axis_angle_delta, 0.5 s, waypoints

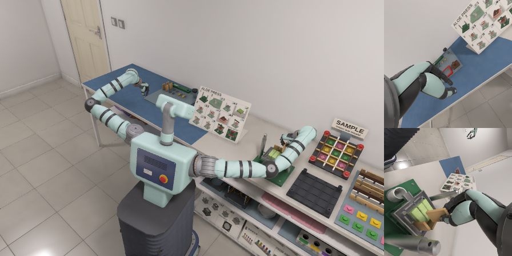R 525 -538 224, 32 -1 -95, 19 98 6, 3, tips 12 31 105, 19 47 105, 5 47 105. L 454 398 314, 0 0 -100, -100 9 0, 1, tips 13 -29 104, 13 -49 105, 6 -37 62. Base. Camera -795 -582 1240, 71 35 -61, 47 -88 3

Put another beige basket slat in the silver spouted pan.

right position: -0.4 -0.5 -6.9; rotation: 0.07 0.06 1.00 2.2; gripper: 0.0; thumb: 0.1 1.6 -0.6; index: -0.1 -0.8 -0.3; middle: 0.0 -0.8 -0.4
left position: 0.0 0.0 0.0; gripper: 0.1; thumb: 0.0 0.0 0.0; index: 0.0 0.0 0.0; middle: 0.0 0.0 0.0
base: 0.0 0.0 0.0
